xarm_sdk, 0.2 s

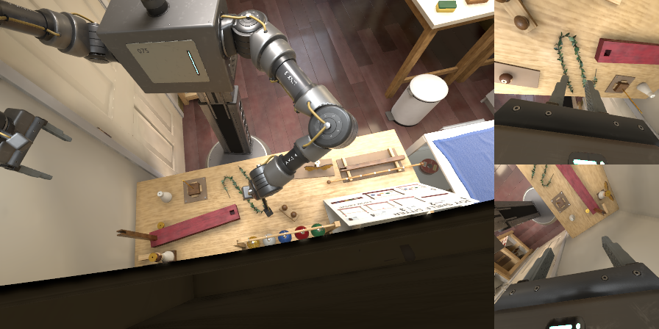R 500 -180 656, 0 0 -100, 99 -12 0, 92. L 448 251 179, -11 -24 -96, 27 -94 21, 34. Base. Camera 682 372 1104, -36 -16 -92, -9 99 -14
right.set_servo_cartesian([499.7, -180.3, 655.7, -179.9, -0.3, 83.4])
right.set_gripper_position(708)
left.set_servo_cartesian([447.7, 251.0, 179.4, 167.9, 9.7, 13.9])
left.set_gripper_position(259)
base.move(0.0, 0.0, 0.0)

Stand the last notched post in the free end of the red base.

right.set_servo_cartesian([499.6, -180.4, 655.3, -179.9, -0.2, 83.4])
left.set_servo_cartesian([428.2, 294.2, 172.3, 170.9, 8.6, 4.9])
